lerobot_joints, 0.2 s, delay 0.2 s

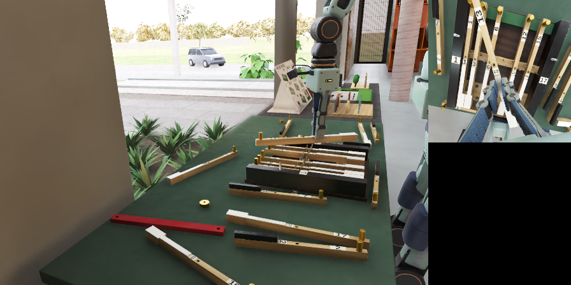R joints -37 26 -6 127 6 27 -2, 354 202 122, 1 1 -100, 48 -88 0, 10. Torso joints 445. Base. Camera 234 1129 405, 42 -85 -32, -90 -43 -5
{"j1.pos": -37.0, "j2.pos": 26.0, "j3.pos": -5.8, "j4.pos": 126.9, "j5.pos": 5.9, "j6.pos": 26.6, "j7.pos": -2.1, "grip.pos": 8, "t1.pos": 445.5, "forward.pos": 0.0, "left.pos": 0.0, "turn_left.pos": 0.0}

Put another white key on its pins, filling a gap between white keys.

{"j1.pos": -37.1, "j2.pos": 25.1, "j3.pos": -11.5, "j4.pos": 132.9, "j5.pos": 12.6, "j6.pos": 22.6, "j7.pos": 12.6, "grip.pos": 0, "t1.pos": 445.4, "forward.pos": -0.1, "left.pos": 0.0, "turn_left.pos": 0.0}
